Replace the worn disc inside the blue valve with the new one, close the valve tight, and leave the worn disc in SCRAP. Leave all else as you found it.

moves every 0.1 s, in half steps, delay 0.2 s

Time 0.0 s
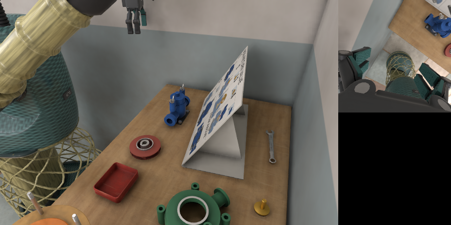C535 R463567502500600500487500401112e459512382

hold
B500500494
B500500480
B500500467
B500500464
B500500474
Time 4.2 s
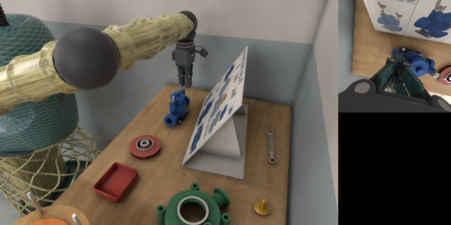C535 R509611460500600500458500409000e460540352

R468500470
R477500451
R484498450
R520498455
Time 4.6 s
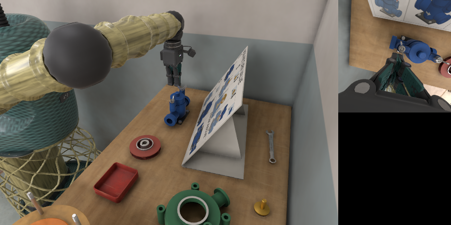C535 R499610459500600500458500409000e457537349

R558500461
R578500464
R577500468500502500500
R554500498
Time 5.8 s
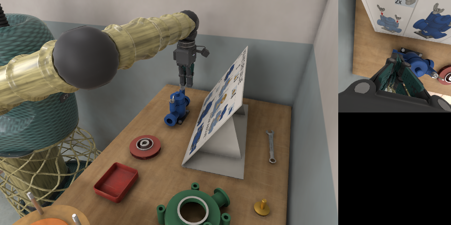C535 R510610460500600500458500409000e459539352

R466500469
R476498450
R483498448
R518498457
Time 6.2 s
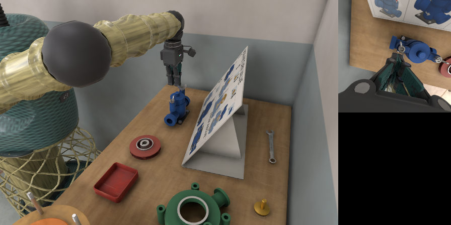C535 R499610459500600500458500409000e457536349

R557500463
R577502465
R577500468e508522500
R555500500
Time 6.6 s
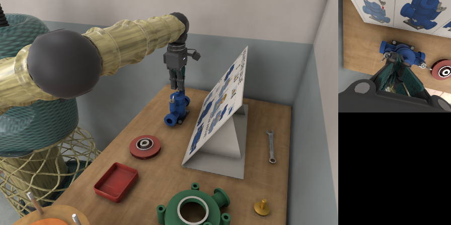C535 R505610450500600500458500409000e454538342

R535500533
R524500553
R516500553
R482500546
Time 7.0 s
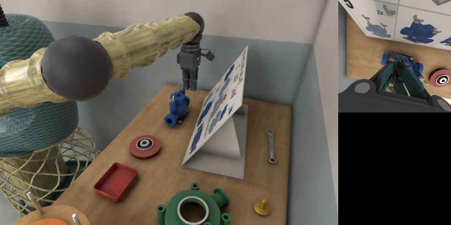C535 R516610451499600500458499409000e457541345

R443498540
R421498538
R423498532
R446500502
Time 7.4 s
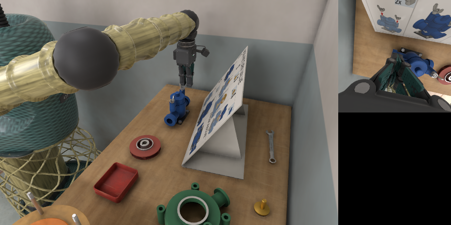C535 R510610460500600500458500409000e459540352

R466500469
R476500450
R483500448
R518498457
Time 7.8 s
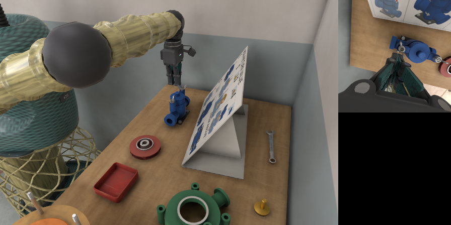C535 R499610459500600500458500409000e457537349

R557498463
R578500464
R577500468
R554500498
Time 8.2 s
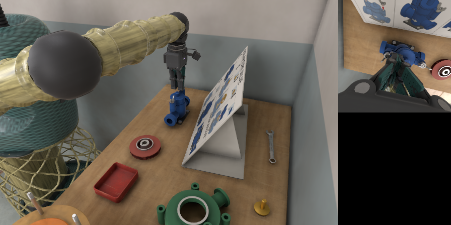C535 R506610450500600500458500409000e454538342

R532500533
R524500553
R516500556
R480500547
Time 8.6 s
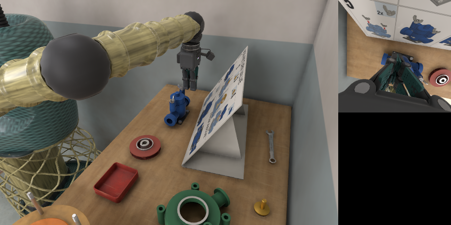C535 R516609451499600500458500409000e457540345

R442500539
R423498535
R425498531
R445500503
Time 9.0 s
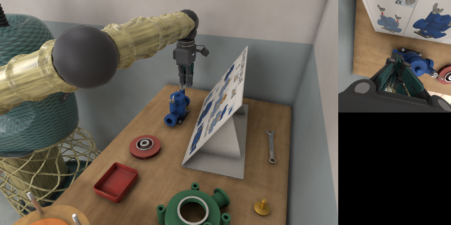C535 R510610460500600500458500409000e459539352

R465500470
R476498450
R483498448
R517498456
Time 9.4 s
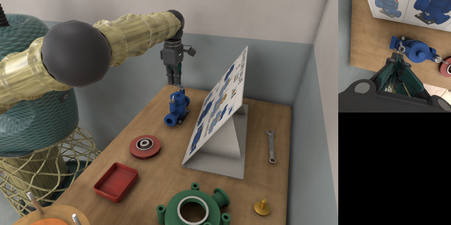C535 R499610459500600500458500409000e457536349

R557500463
R577500465
R577500468e508522497
R554500498
